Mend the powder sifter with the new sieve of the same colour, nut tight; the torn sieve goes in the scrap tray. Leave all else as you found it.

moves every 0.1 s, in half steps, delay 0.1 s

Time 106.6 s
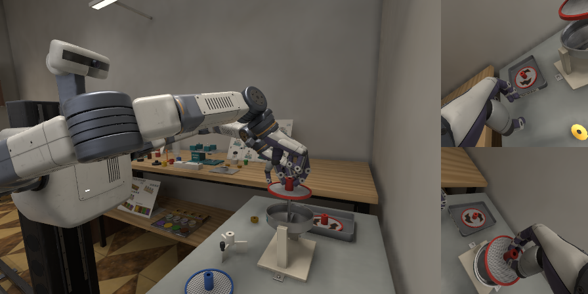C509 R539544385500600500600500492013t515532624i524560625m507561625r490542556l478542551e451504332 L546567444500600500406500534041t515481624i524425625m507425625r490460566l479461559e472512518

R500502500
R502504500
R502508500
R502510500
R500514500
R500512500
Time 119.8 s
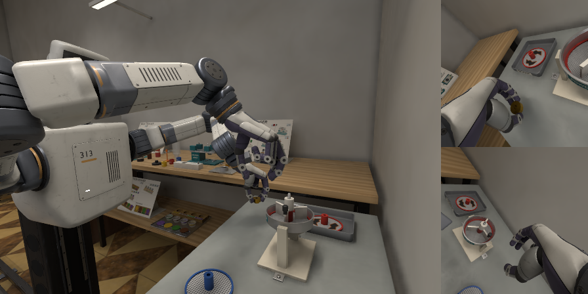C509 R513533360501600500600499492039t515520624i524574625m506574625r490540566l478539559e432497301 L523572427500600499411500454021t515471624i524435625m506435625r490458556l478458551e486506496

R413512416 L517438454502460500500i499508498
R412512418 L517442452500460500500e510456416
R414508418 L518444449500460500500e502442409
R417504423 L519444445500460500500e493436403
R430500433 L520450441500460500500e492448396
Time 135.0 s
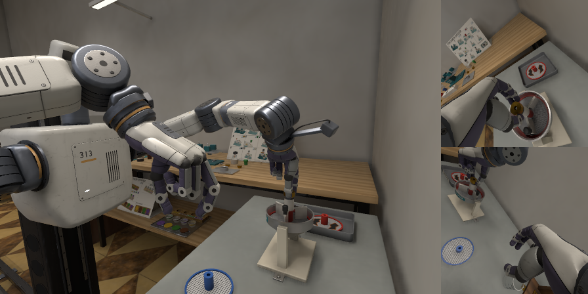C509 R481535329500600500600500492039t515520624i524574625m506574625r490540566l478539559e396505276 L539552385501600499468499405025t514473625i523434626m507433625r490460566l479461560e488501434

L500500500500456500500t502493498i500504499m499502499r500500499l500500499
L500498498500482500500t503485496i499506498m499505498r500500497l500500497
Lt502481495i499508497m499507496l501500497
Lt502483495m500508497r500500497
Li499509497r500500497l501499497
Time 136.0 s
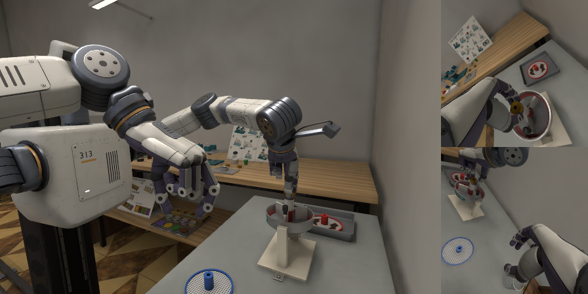C509 R481535329500600500600500492039t515520624i524574625m506574625r490540566l478539559e396505276 L539552385500600500456500410021t515472624i524436625m506435625r490460559l479460554e485498431

L502498500500626500500
L502498500498626500500e512480627
L500500500498626500500r500499499l500499499
L500500500498626500500e507512620
L502500500498624498500
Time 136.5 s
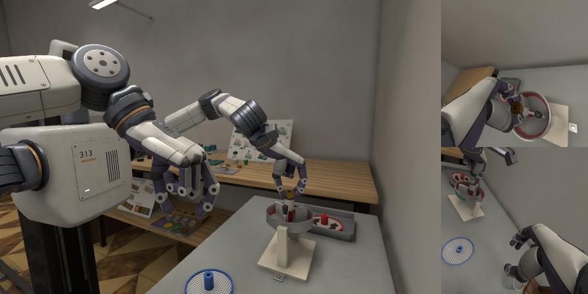C509 R481535329500600500600500492039t515520624i524574625m506574625r490540566l478539559e396505276 L538552385500600500400500491021t515471624i524436625m506435625r490459557l478459552e489491459

L502498500498618498500t501484496r500499499
L502498500498610498500e507548571
L502500500498602500500
L502500500498596500500
L502498498498596500500e519576508
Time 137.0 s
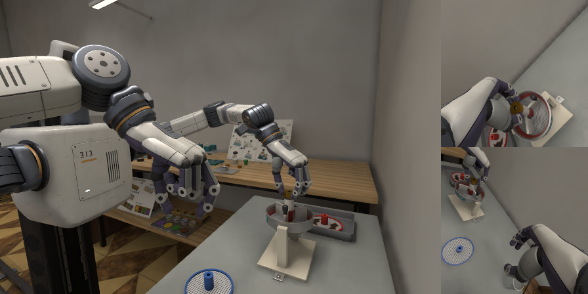C509 R481535329500600500600500492039t515520624i524574625m506574625r490540566l478539559e396505276 L538552385500600500432500574021t515472624i524436625m506435625r490458556l478458551e490500479

L502498498498596500500e523592486
L502500498500602500500e522588461
L502500500500608500500
L502500498500612500500
L500500498500610500500
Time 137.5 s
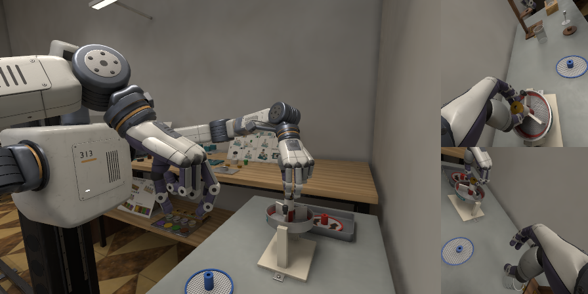C509 R481535329500600500600500492039t515520624i524574625m506574625r490540566l478539559e396505276 L539552385500600500509500600021t516472624i524436625m506435625r490458556l478458551e495518474

L500500498500600500500t499487496i498507498m500506498
L500500498500538500500t499495499i499503499m500502499
L500500498500464500500t500501500i500499500m500499500e499496549
L500500500500410500500t499502500i500497500m500496500
L500500502500390502500t500504500i500495500m500494501
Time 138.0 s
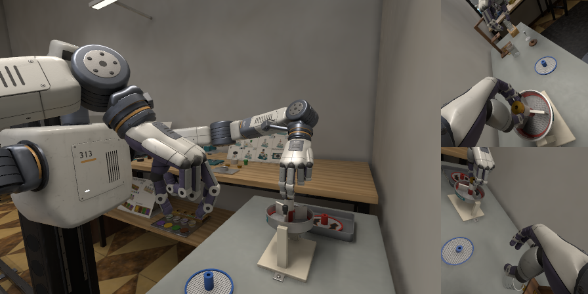C509 R481535329500600500600500492039t515520624i524574625m506574625r490540566l478539559e396505276 L539552385501600499538500592024t516474625i524434625m506435625r490458556l478458551e496520460

L498500500500386502500m500496500e485470595
L498500498498392502500t500503500i500497500r500500501l500500501
L498500500498398500500m500499500r500501502e483446546
L498502500498402500500r500502506l501502505
L500500500500402500500t499500500r500501504l500501503
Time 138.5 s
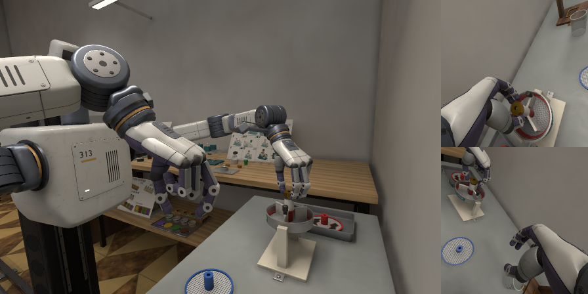C509 R481535329500600500600500492039t515520624i524574625m506574625r490540566l478539559e396505276 L539552385500600500453500588033t516477625i524430625m506430625r490458558l478459552e493513480

L500500498500402502500e491440474
L500500498500392502500r500500502l501502503
L500498500500384500500l501502503e494442427
L500498500500378500500r500500502l501501503
L502498498500374500500r500500502e495466389
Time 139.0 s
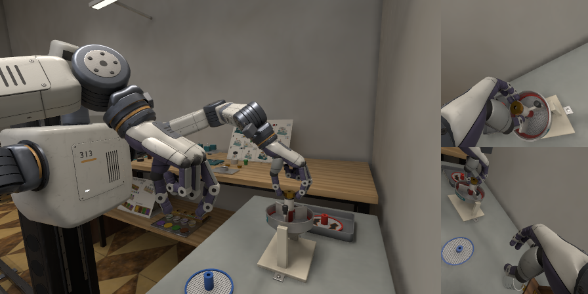C509 R481535329500600500600500492039t515520624i524574625m506574625r490540566l478539559e396505276 L538552385500600499402500521033t515477625i524430625m506430625r490459563l479462558e491500473

L500500498500370500500r500500502l500500501
L500500498502372500500r500500502l500500501
L498502500502372502500e487516371
L498502500501374504500t500494500i499505500m500505500
L496502499502390502500
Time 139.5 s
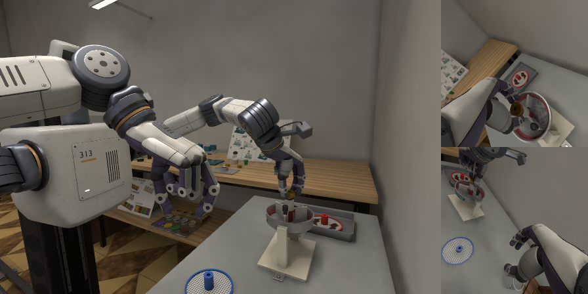C509 R481535329500600500600500492039t515520624i524574625m506574625r490540566l478539559e396505276 L539552385501600499433500426033t515477625i524430625m506430625r490459565l479461559e490497447

L496502499502408502500i500505500m500505500
L498504502502420502500t500499500e469522408
L498502500500442502500t501493498i500502499m500503499e468506426
Lt502485496i499505498m500505498r500500497l500499498
Lt502482495i499506498m499507497l501500497
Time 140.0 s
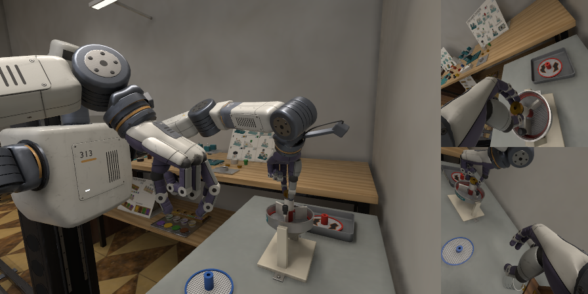C509 R481535329500600500600500492039t515520624i524574625m506574625r490540566l478539559e396505276 L539553385501600499493499400024t515473624i524435625m507434626r490459565l479461559e484503424

Lt502485496i499507498l501499497
L500498502500500500500i499507498m499508496r500500497l501499497
L500498502500510500500t502485496m500508497
L500498500500542500500t502484495i499508498m500509497r500500497l500500498
L500498500500574500500r499500497l500500498
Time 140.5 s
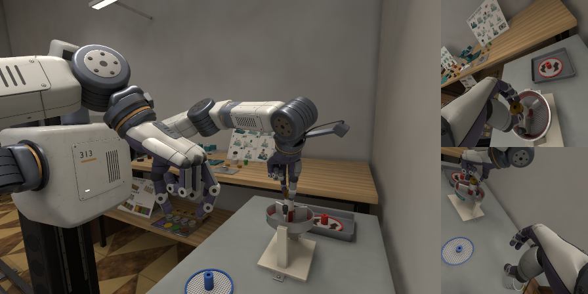C509 R481535329500600500600500492039t515520624i524574625m506574625r490540566l478539559e396505276 L539553385500600499490499401022t515471624i524435625m506434625r490459561l479460555e483503423

L500498502500600500500t501486497i499507499m500507498l500500498
L500498502500614500500t500489497i499505499m500506498r500499497l500499498
L500498502500622500500r500499498l500499498
L500498500500626500500t500486496i499505498
L500498500498628500500t500484495i499506498m500507497r500499499l500499499
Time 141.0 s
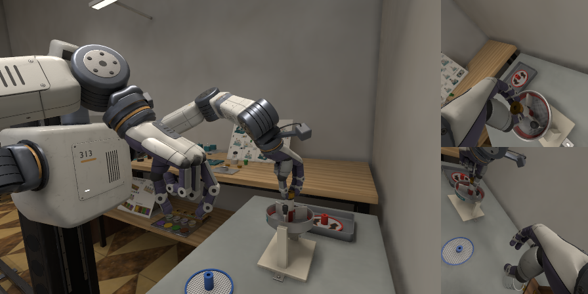C509 R481535329500600500600500492039t515520624i524574625m506574625r490540566l478539559e396505276 L539553385500600500417500444022t516472624i524436625m506435625r490458557l479459552e487492445

L500498500498628500500t500483495i499507498e508510626
L500498502498626498500m500508497r500499499
L502498500498620498500
L502498500498614498500t499484495e507546581
L502498500498606500500
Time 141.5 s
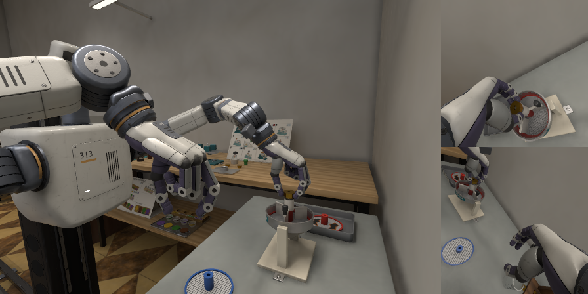C509 R481535329500600500600500492039t515520624i524574625m506574625r490540566l478539559e396505276 L538553385500600500409500541021t516472624i524436625m506435625r490458556l478458551e489495472

L502498500498598500500
L502498498498594500500
L502498498498594500500e521584496
L504498499500598500500e524596470
L504500501500606502500
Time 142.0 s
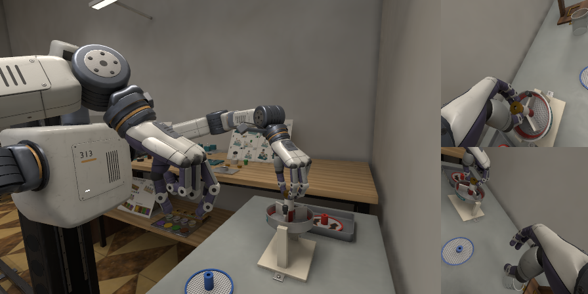C509 R481535329500600500600500492039t515520624i524574625m506574625r490540566l478539559e396505276 L538553385501600500467500594022t515472624i524436625m506435625r490457556l478458551e492509480

L502500498500612502500
L502500498500612500500
L502500498500610500500
L500500498500566502500t499492498i499504499m500504499
L500498498500490502500t499500500i500501500m500501500e500494510
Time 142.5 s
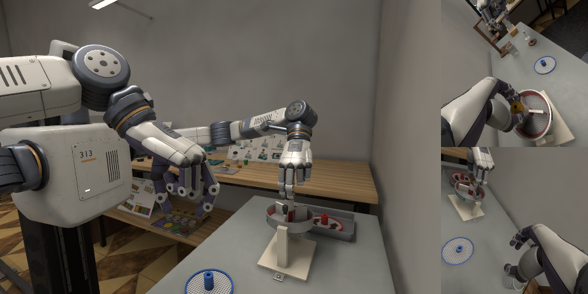C509 R481535329500600500600500492039t515520624i524574625m506574625r490540566l478539559e396505276 L539553385501600499552500585022t516472624i524435625m506435625r490457556l478458551e496520461

L500498500500426502500t499502500i500498500m500498500
L500500502500394502500t499503500i500496500m500495500
L498500500500386502500t500504500i500496500m500495500e486474603
L498502498498390502500t500503500
L498500498498396502500i500498500m500498500r500502502l500501501e484448552
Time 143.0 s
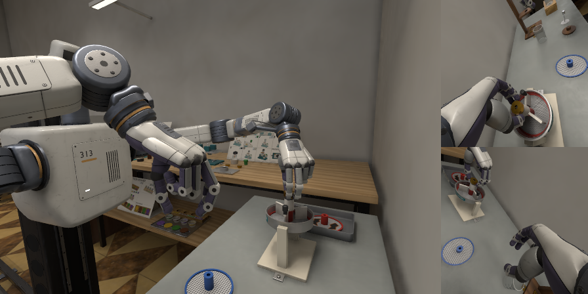C509 R481535329500600500600500492039t515520624i524574625m506574625r490540566l478539559e396505276 L539552385501600500492500600031t516476624i524431625m506431625r490457556l478458551e495519474

L498502500498400502500r500502506l501502505
L500500500498402502500t499500500r500500505l500501504
L500502500498402500500r500501504l500501503e491444484
L500500498500396500500r500500502l501502503e492436460
L500498498500388502500r500500502l501502503
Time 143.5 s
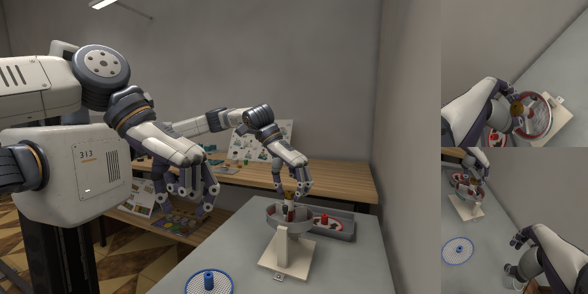C509 R481535329500600500600500492039t515520624i524574625m506574625r490540566l478539559e396505276 L539553385500600499422501562033t515477624i524430625m506429625r490459562l478460555e492506480

L500498498500378502500r500500502e497452412
L502500500500374500500i499500500r500500502
L502500500502374500500r500500502l500499501e495476381
L500500500502372502500r500500502
L498500498502372502500l500499501
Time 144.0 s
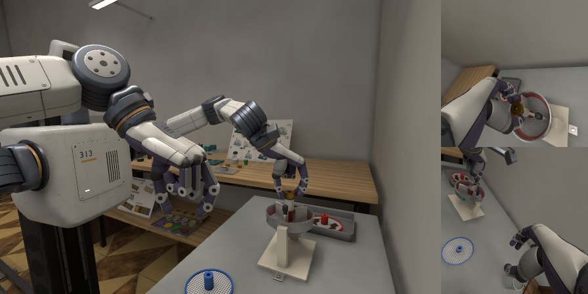C509 R481535329500600500600500492039t515520624i524574625m506574625r490540566l478539559e396505276 L539553385501600498405500468033t515477624i523429625m506429625r490459565l479461558e491496461

L498502498502372502500t500499500i500501500m500501500l500500501e485526369
L496502497502382502500t500495500i500505500m500505500
L496500499502400502500
L496504501501414504500t500495500i500505500m500505500e472528405
L498502502500434502500t500495500i500505500m500501500e469510419
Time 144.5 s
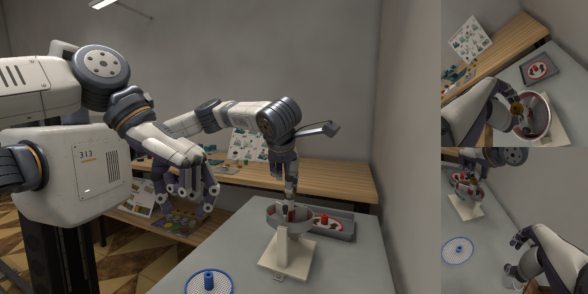C509 R481535329500600500600500492039t515520624i524574625m506574625r490540566l478539559e396505276 L539552385501600499471499404025t515474625i523434625m506433626r490460566l479461560e488502433

L500498498500462500500t501494499i500502500m500502499
Lt502488497i499504499m500505498r500500497l500499498
L500500500500498500500t503483494i499508497m500509496l501500497
Lt503484495l501499497
Lt503483495i499510497m499510497r500500497l501499497
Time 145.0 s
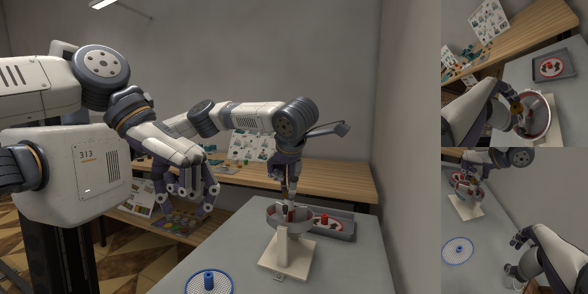C509 R481535329500600500600500492039t515520624i524574625m506574625r490540566l478539559e396505276 L539553385500600499494499400022t514471624i524435625m507435625r490460563l479461557e483504422

L500498500500504500500
L500498500500532500500r500500497l500500498
L500498500500566500500m500509497r499500497l500500498
L500498502500594500500
L502500502500610500500r500499497l500499498
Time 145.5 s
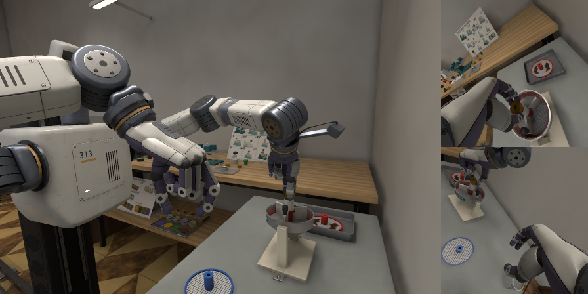C509 R481535329500600500600500492039t515520624i524574625m506574625r490540566l478539559e396505276 L539553385500600500467500405021t516471624i524436625m506436625r490460559l479460554e485500428

L502500500500622500500
L502498500498626500500
L500498500498626500500t500482495r499499499l500499498e512488627
L500500500498626500500
L500500500500626498500e506518615
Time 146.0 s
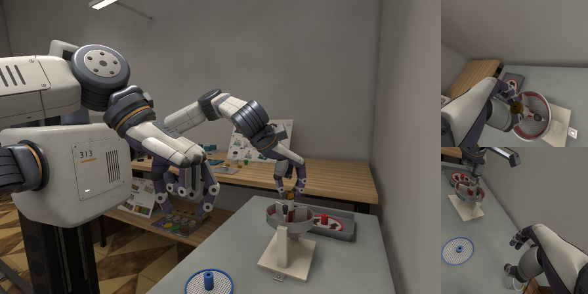C509 R481535329500600500600500492039t515520624i524574625m506574625r490540566l478539559e396505276 L539553385500600500403499476021t516472624i524436625m506436625r490458557l478458551e489492455

L500500500498622498500r500499499
L500500500498614500500
L502500500498606500500e508550563
L502500498498598500500
L502500498498596498500
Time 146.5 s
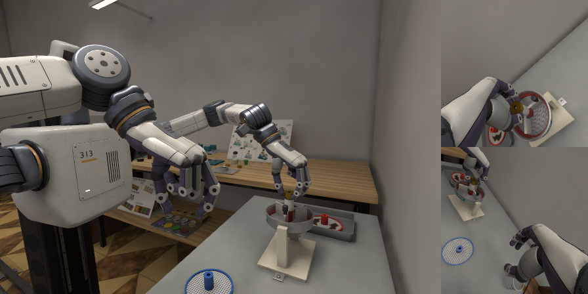C509 R481535329500600500600500492039t515520624i524574625m506574625r490540566l478539559e396505276 L538553385500600500425500566021t516472624i524436625m506436625r490457556l478458550e490499478

L502500498500594500500e518578503
L502498498500594500500e522592480
L502500498500600500500
L500500500500608500500
L500500500500612500500
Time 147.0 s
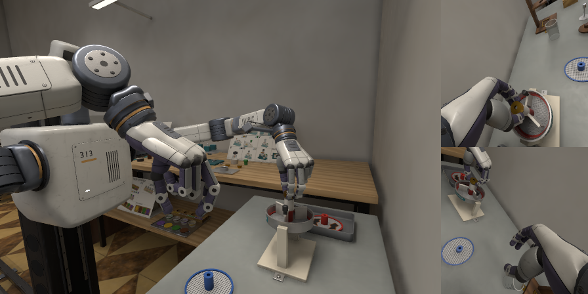C509 R481535329500600500600500492039t515520624i524574625m506574625r490540566l478539559e396505276 L539553385500600500494500600021t517472625i524436625m506437625r490457556l478458550e494517477

L500500498500612500500t498482494m500507497
L500500498500592500500t498487496i499506498m500505498
L500500498500524500500t499496499i500502499m500501499
L500500500502450500500t500502500i500499500m500499500e500496563
L500500502502402502500t500503500i500497500m500496500
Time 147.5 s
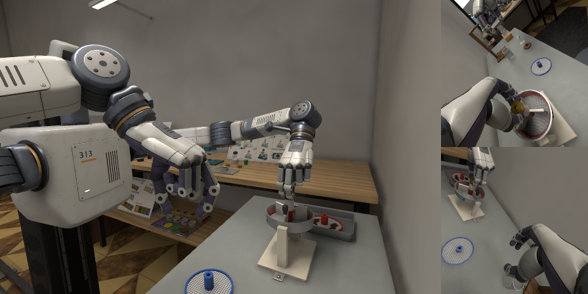C509 R481535328500600500600500492039t515520624i524574625m506574625r490540566l478539559e396505276 L539553385501600499549501587022t517473625i525435625m506436625r490457556l478458550e496520457

L498500502500388502500t500505500i499495500m500494500e491480610
L498502500500388502500t499504500i499495500m500494500r500503503l500501501e485462587
L498500498500394502500m500496500r500502506l501502505
L498500500498400502500t499500500i500499500r500501505l501503505
L498500500498404500500t499500500r500500503l501501506
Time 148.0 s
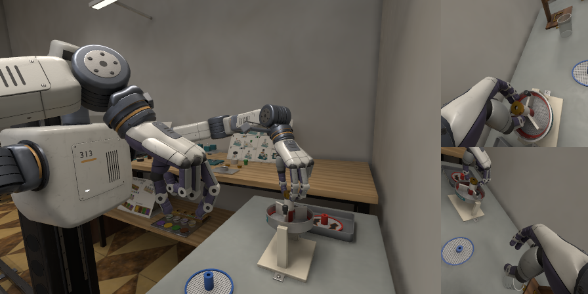C509 R481535329500600500600500492039t515520624i524574625m506574625r490540566l478539559e396505276 L539553385500600500464500593034t516478625i524429625m506429625r490460560l478460553e493514479

L498500500500404500500r500500502l500501504
L498500498500398500500r500500502l500500503e500470471
L500500498500388500500r500500502e506484448
L502502500500378500500t500494500i500505500m500505500r500500503l500500502
L502502500500374502500r500500503
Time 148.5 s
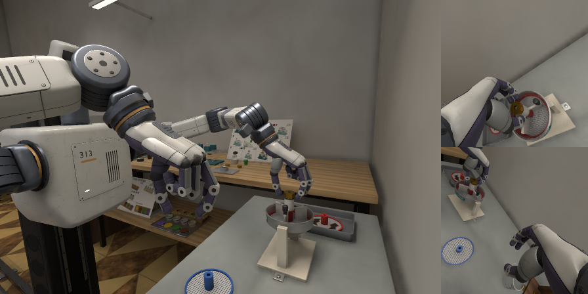C509 R481535329500600500600500492039t515520624i524574625m506574625r490540566l478539559e396505276 L539553385500600499406500535034t515478625i524429625m506429625r490460564l478461559e492506477

L500500500500390500500i500505500m500505500e501478402
L498498498502432500500t500499500i500505500m500505500
Lt501496499i499501500m500501500l501500499
Lt501490497i499503499m500503498r500500498l501500498
Lt502483495i499505498m500506497r500500497l501500497
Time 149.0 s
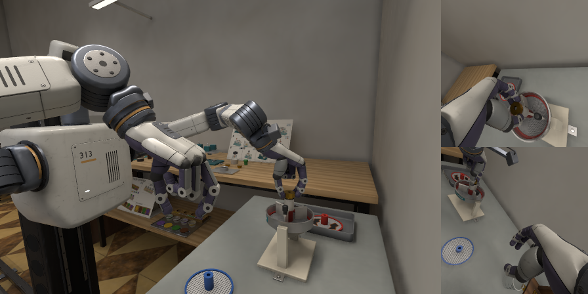C509 R481535329500600500600500492039t515520624i524574625m506574625r490540566l478539559e396505276 L539553385501600499403500475024t515474625i524435626m506434626r490460566l479461560e493503461

Lt501484496
L500500502500510500500t501478493i499510497m500510496r500500497l501500497
L502500502500526500500t501477493m500511496r500500497
L502500502500538500500t501476492i498511497m499512495l501500498
L502500502500542500500t501475491i498512496m499513495r500500497l500500498
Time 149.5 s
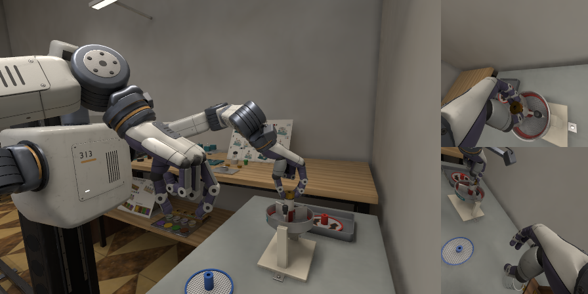C509 R481535329500600500600500492039t515520624i524574625m506574625r490540566l478539559e396505276 L538553385500600499401500485021t515471624i524436625m506435625r490460561l479461555e493503462

L502500502500542500500t502471489i498513496m499514494l500500498
L502500502500540500500t502468487i498515495m500515493r500499497l500500498
L502500502500540500500t502467486m500516493l500499498e497502534
L502500502500542500500r500499498
L502500502500542498500i497514495
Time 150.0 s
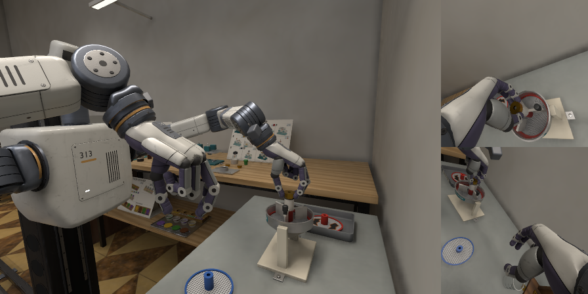C509 R481535329500600500600500492039t515520624i524574625m506574625r490540566l478539559e396505276 L538553385500600499402500519019t516471624i525438625m506435625r490459558l479460552e493505470

L504500503500542500500
L504500503500540500500r499499499l500499499
L504500503498542500500
L504500503498540500500
L504500503500542500500t501467486r500499499l500499499
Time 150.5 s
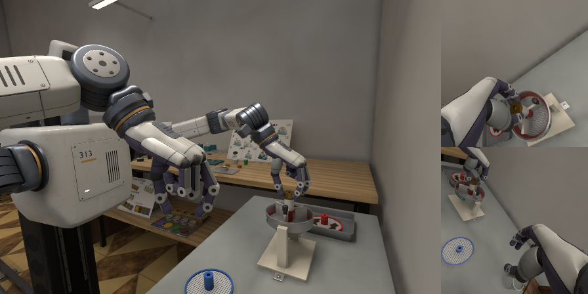C509 R481535329500600500600500492039t515520624i524574625m506574625r490540566l478539559e396505276 L538553385500600499414501551019t516471624i524437625m506435625r490458557l478459551e493508477

L504500501500542500500
L504500501500542500500
L504500501498540500500e500512510
L504500501500540500500
L502500500500542498500t497467486r500499500
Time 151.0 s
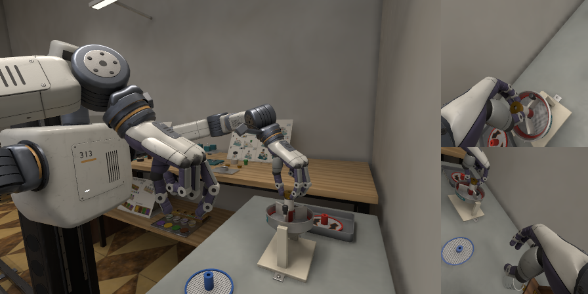C509 R481535329500600500600500492039t515520624i524574625m506574625r490540566l478539559e396505276 L538553385500600499435501576019t519471624i524437625m506436624r490457556l478458550e493512481

L502500498500542500500
L502500498498534500500t495467486m500514494
L500500498498526500500
L500500498498518500500t494467485m500512494
L500500498500516500500
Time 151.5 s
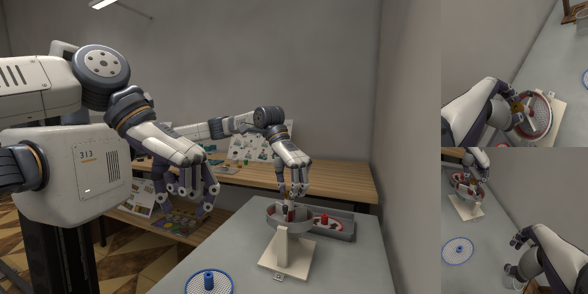C509 R481535329500600500600500492039t515520624i524574625m506574625r490540566l478539559e396505276 L539553385500600499458501591019t520471624i524436625m506438624r490457556l478458550e493515481

L500500498500514500500t493467485
L498498498500514500500
L498498498500516500500
L499500496500516500500t492468486i497517494
L499500496500516500500
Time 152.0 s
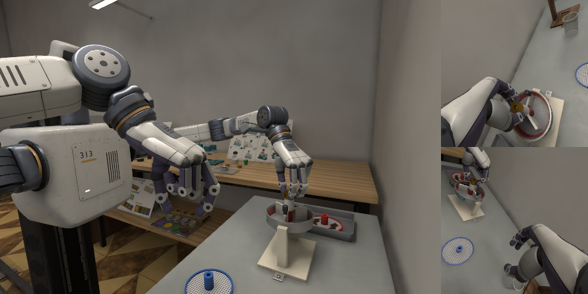C509 R481535329500600500600500492039t515520624i524574625m506574625r490540566l478539559e396505276 L539553385500600499468501595019t519470624i524436625m505437624r490457556l478458550e493517480

L498498498500516500500
L500498498500516500500
L500500498500516500500t491468486i498517494
L498500498500514500500
L498500498500516500500e502500492
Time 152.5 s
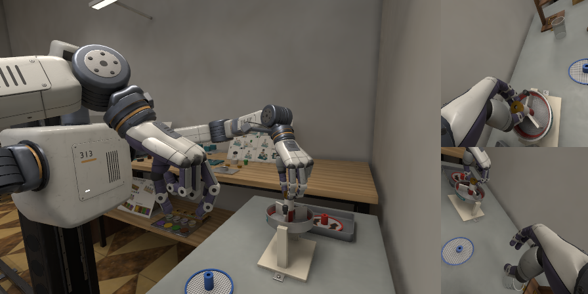C509 R481535329500600500600500492039t515520624i524574625m506574625r490540566l478539559e396505276 L539553385500600499479501598019t518471624i523436625m505437624r490457556l478458550e494519478

L500498498500516500500
L500500500500498500500
hold
hold
hold
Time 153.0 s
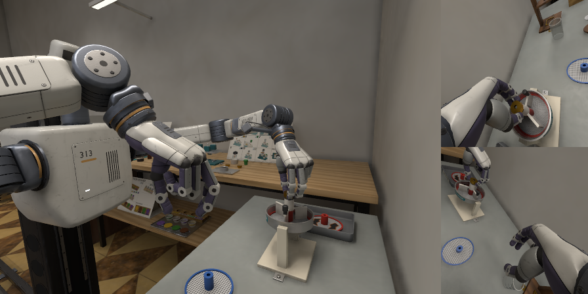C509 R481535329500600500600500492039t515520624i524574625m506574625r490540566l478539559e396505276 L539553385500600499480501598019t515471624i524436625m505437624r490457556l478458550e494518478

hold
Lt496474490i498514495m500510495
L500498498t497490497i499505498m500504498
Lt500501500i500499500m500499500
L500496498t500503500i500497500m500497500
L500494500t499504500i500495500m500495500
L500490500t499510499i500490500m501488500r500501502l500501501
L500476500500498500500t499510500i500493500m501491501r500502506l501502505
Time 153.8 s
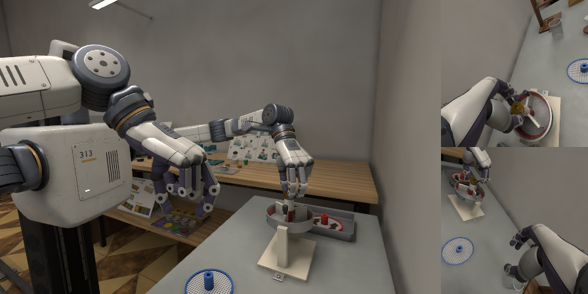C509 R481535329500600500600500492039t515520624i524574625m506574625r490540566l478539559e396505276 L539552385500600499481501598028t515475624i524431625m505433624r490457556l478458550e494518478

L499458504500496500500t500506500r500502504l500502504
L500432518500488500500t500501500r500502507l501501506
L502418539500480500500
L508422571500474500500t500499500r500501505l501500504
L511442598502472500500r500500502l500500502
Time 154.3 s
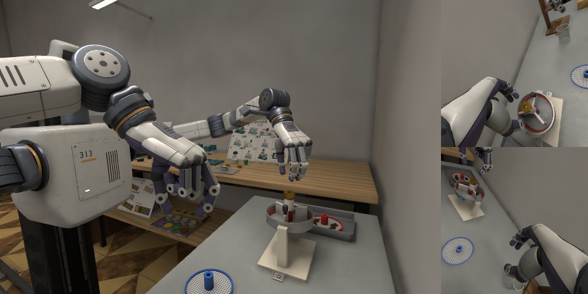C509 R481535329500600500600500492039t515520624i524574625m506574625r490540566l478539559e396505276 L539539390500600499472501596042t515482624i524425625m506425625r490460564l479460558e493513480

L514466617502472500500e469486584
L515482621500472500500e464494589
L514494625500472500500e460504590
L513498623502472500500e459508582
L512496616502474500500e459508572
